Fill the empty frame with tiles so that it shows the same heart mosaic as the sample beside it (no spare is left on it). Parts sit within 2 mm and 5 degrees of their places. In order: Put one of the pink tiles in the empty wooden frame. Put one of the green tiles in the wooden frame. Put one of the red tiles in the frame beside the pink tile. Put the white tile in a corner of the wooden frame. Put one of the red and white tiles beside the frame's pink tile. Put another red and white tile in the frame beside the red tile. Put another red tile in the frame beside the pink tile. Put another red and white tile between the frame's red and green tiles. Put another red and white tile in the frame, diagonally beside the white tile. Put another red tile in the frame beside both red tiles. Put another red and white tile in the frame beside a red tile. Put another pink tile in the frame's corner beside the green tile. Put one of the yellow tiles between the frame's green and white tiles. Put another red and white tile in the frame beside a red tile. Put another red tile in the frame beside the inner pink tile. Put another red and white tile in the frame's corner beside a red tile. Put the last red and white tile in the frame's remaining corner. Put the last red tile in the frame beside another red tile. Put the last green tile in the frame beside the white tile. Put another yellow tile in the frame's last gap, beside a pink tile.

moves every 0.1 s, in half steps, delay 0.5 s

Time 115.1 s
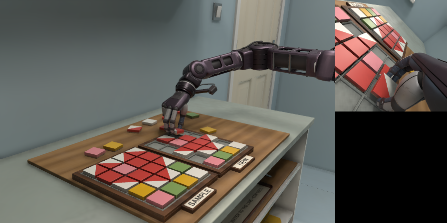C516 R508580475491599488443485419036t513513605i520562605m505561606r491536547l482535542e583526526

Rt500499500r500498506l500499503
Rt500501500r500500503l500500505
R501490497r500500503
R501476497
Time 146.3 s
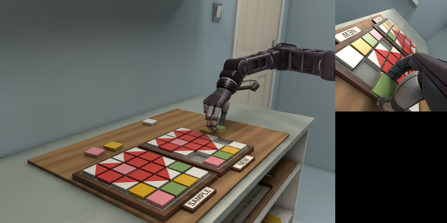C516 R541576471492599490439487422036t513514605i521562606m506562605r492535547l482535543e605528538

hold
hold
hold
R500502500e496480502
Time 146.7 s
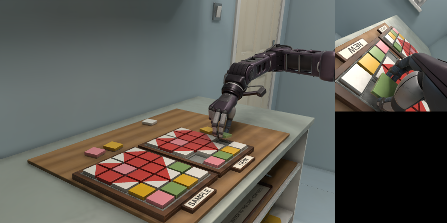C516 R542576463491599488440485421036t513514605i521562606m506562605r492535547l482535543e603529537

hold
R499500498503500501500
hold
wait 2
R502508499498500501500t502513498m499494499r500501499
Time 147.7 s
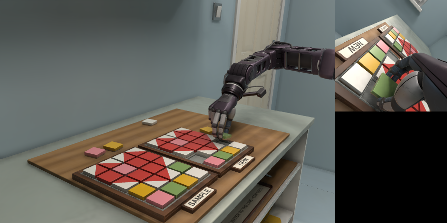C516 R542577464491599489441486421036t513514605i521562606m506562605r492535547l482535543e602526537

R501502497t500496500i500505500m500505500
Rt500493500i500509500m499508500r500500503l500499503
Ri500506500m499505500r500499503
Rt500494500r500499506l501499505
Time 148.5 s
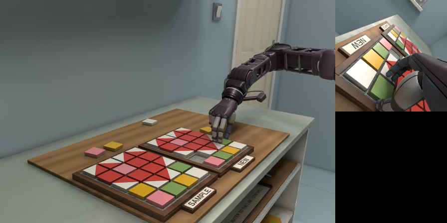C516 R543580464491599488441485421048t513508605i521569606m506569606r492535549l481534544e603527537

R499472503t500502501
R496474517501502497500t500503501
R493482535503506497500t500504501
R489492555507512495500t500502500
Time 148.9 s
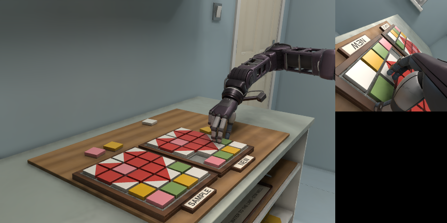C516 R543580464491599488441485421053t513505604i520571606m505570606r492534554l482534548e603527537

R487498571508516494500
R486500580508516492500
R484502581508516492500
R484512579508516492500
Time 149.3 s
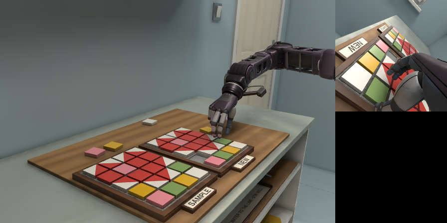C516 R542576466492599489440486422052t513506605i520571606m505570606r492534555l482533550e605526538

R487518571508514494500
R490518554507512495500
R493512535505508496500
R496506517
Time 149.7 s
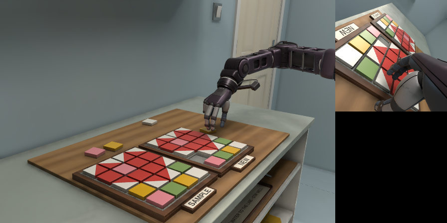C516 R540575482495600494431492428050t513508605i520571606m505570606r492534555l482533550e611526540

R499500503
hold
hold
hold
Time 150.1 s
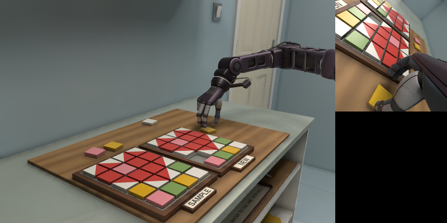C516 R537578496499600499424499435050t513508605i520571606m505570606r492534555l482533550e613526540

hold
R499516498
R499530498503500501500t500504500i499496500m500495500
R499532498
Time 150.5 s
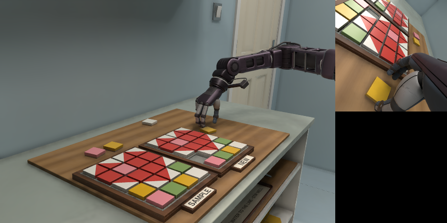C516 R537579497500600499424500435050t513508605i520571606m505570606r492534555l482533550e613526540

R501522497t500504500i500496500m500495500
R501510497t500504500i500495500m500494500
Rt500504500i500495500m500494500
Rt500504500i500494500m500494500
Rt500499500i500494500m500500499
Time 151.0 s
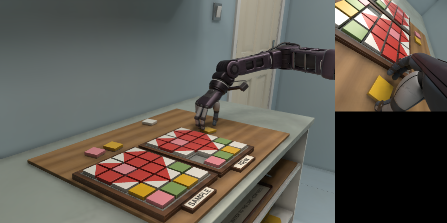C516 R537583497500600500424500435046t513509605i520569606m505568606r492534555l482533550e612527540

Rt500503499i500498499m500498499
R502490499t500509499i500497499m500496499r500500499l500500499
R501470497t501514498i499496499m500494499r500500497l500500498
R497456488t501514498i499494499m500493498
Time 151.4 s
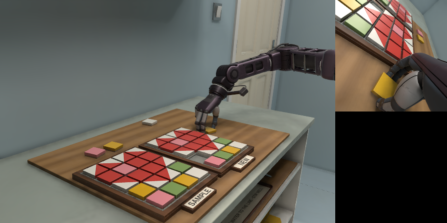C516 R537585497500600500424500435038t513512605i520563606m505562606r492534555l482533550e612528540

R494454470502498499500i499493499m500492498l501500498
R487464445503494497500r500500498l501501498
R481478419503492497500r500500498
R475488402503490497500r500500498l500500498
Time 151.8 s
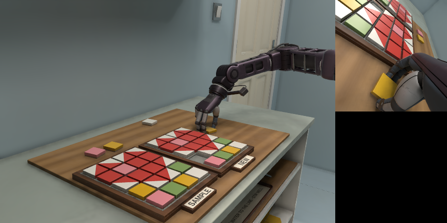C516 R537584497500600500424500435037t513512604i520562605m505561606r492534555l482533549e613527540

R476494397505488496500
R475498395505488496500r500500498l500500498
R475500395503490497500
R475500395503490497500
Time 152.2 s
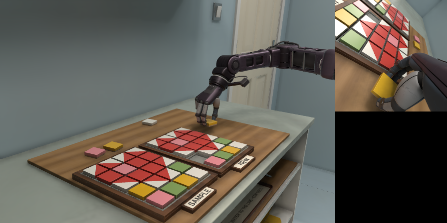C516 R535576489501600502426502433036t513513604i520561606m506561606r492534552l483533547e605526538

R477500395505488496500r500501498l500501499
R478500396506488498500e423458426
R479504400504490498500e431458425
R482504416504492498500e446480434
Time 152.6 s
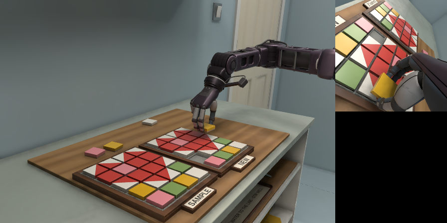C516 R530575468504600505431506428036t513513604i520561606m506561606r492534550l482533545e588525529

R486508436501494497500r499501499l500501499e461502449
R492504462500496500500
R499502483
hold
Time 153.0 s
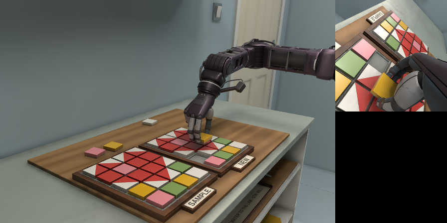C516 R524575447506599509438510422035t513513604i520561606m506561606r492534548l482534543e571520514

R502498499500500500500
hold
hold
hold
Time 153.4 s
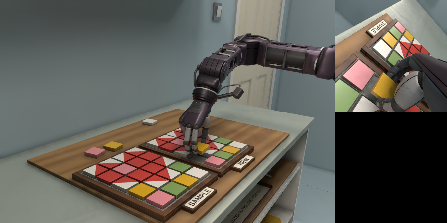C516 R522577436507599510441512420035t513513604i520561606m506561606r491535547l482535543e565520507

hold
hold
R504498498
hold
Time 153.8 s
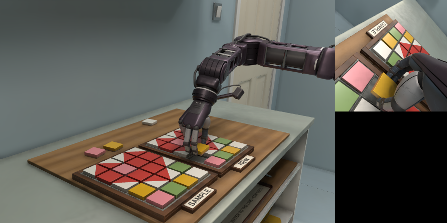C516 R522576436507599510441512420035t513513604i520561606m506561606r491535547l482535542e565520507

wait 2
R502510499500498500500
R504522498500496500500t501510499i500495499m499494498r500501500
R504520498t500503500i500498500m500498500
R502512499t500499500i500501500m500501500r500499500
R502506499t500497500i500503500m500503500r500499500
Rt500496500i500505500m500505500
Rt500494500i500509500m500509500r500500503l500499503
Rt500498500i500507500r500499503
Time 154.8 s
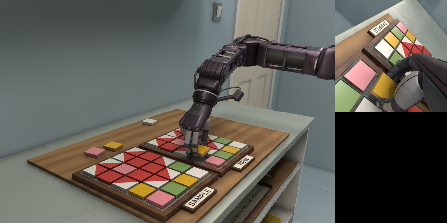C516 R522579436507599510442512419036t513513605i520561606m505561606r491536547l482535542e565522507

Rr500499506l501498505
Rl500499502
R501492497t500496500i500505500m500507499r500500502l500500501
R501478497m500508499r500500502l500500501
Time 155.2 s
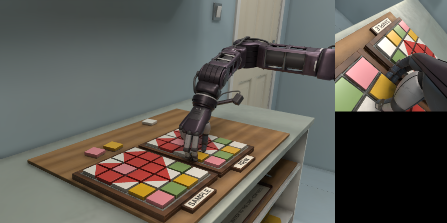C516 R522580436507599510442512419044t513509605i520565606m505565606r492535547l482535543e565522507

R502464506m500505500
R505460522m500500501r500500502
R506458545498500501500m500498501l500500501
R507458569495500504500m500498500r500500501l500500501
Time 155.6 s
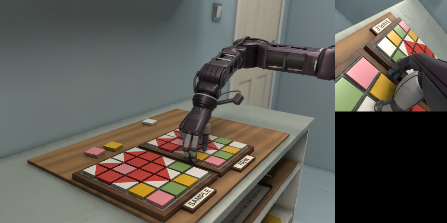C516 R522580436507599510442512419051t513507605i520571606m505571606r492534553l482533547e565522507

R508458586495500504500l500500501
R510458589495500504500e560492559
R509456587495500504500l501500501e563494556
R510456589494500502500e562496549
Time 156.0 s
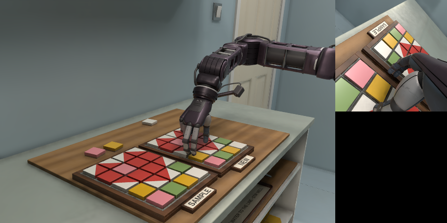C516 R523573439506599510442512419060t513503605i520576606m505577606r492534555l482533548e569519511

R509454587494500502500
R508454586495500504500
R506460571495500504500
R507472551
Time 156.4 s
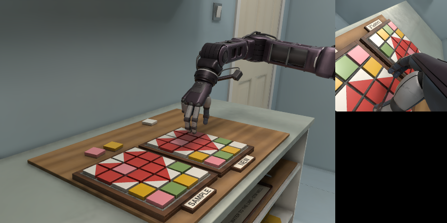C516 R524565457503600506442507419060t513503605i520576606m505575606r492534555l482533549e581518524

R504482531
R501492513500500500500
hold
hold
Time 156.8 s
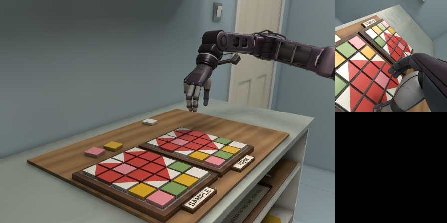C516 R525555475500600501442501419060t513503605i520576606m505575606r492534555l482533550e592518532

hold
hold
hold
R500498496
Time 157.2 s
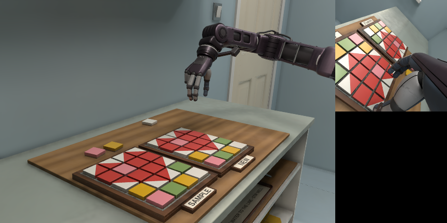C516 R526552481500600500442500419060t513503605i520576606m505575606r492534555l482533550e595518533

hold
hold
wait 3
R501500497
hold
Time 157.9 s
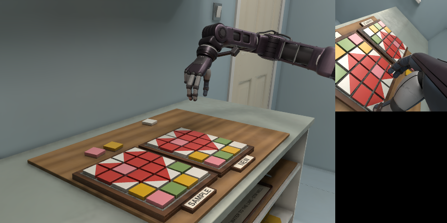C516 R526552481500600500442500419060t513503605i520576606m505575606r492534555l482533550e594518533

hold
hold
hold
hold
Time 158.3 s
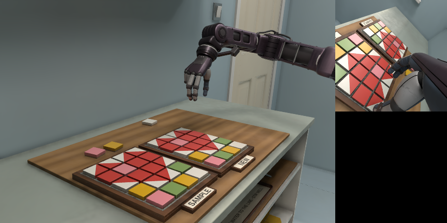C516 R526552481500600500442500419060t513503605i520576606m505575606r492534555l482533550e594518533

hold
hold
hold
hold
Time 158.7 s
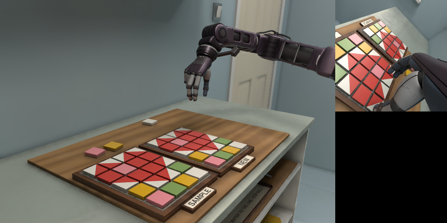C516 R526552480500600500442500419060t513503605i520576606m505575606r492534555l482533550e594518533

done
